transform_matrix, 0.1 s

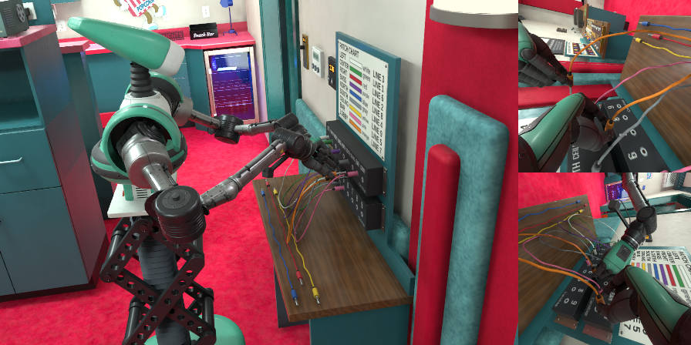R 515 -201 1088, 70 0 -72, 1 100 0, 2, tips 13 35 125, 16 58 126, 7 45 65, -10 42 58, -21 41 52. L 561 -92 1018, 69 -1 -72, 1 100 0, 1, tips 16 -35 125, 16 -58 126, 7 -45 63, -10 -43 56, -22 -42 51. Base. Camera 217 -1347 1638, 8 91 -41, 99 -13 -8
right matrix: -0.716 0.010 0.698 0.515 0.010 1.000 -0.005 -0.201 -0.698 0.003 -0.716 1.088; gripper: 0.002; thumb: 0.013 0.035 0.125; index: 0.016 0.058 0.126; middle: 0.007 0.045 0.065; ring: -0.010 0.042 0.058; little: -0.021 0.041 0.052
left matrix: -0.725 0.011 0.689 0.561 0.007 1.000 -0.008 -0.092 -0.689 -0.001 -0.725 1.018; gripper: 0.001; thumb: 0.016 -0.035 0.125; index: 0.016 -0.058 0.126; middle: 0.007 -0.045 0.063; ring: -0.010 -0.043 0.056; little: -0.022 -0.042 0.051
base: 0.000 0.000 0.000

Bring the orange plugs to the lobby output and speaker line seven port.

right matrix: -0.716 0.010 0.698 0.522 0.010 1.000 -0.004 -0.195 -0.698 0.004 -0.716 1.081; gripper: 0.000; thumb: 0.015 0.044 0.122; index: 0.017 0.049 0.123; middle: 0.007 0.045 0.064; ring: -0.010 0.043 0.057
left matrix: -0.723 0.009 0.690 0.562 0.004 1.000 -0.010 -0.091 -0.691 -0.004 -0.723 0.988; gripper: 0.000; thumb: 0.016 -0.044 0.122; index: 0.017 -0.051 0.124; ring: -0.010 -0.043 0.057
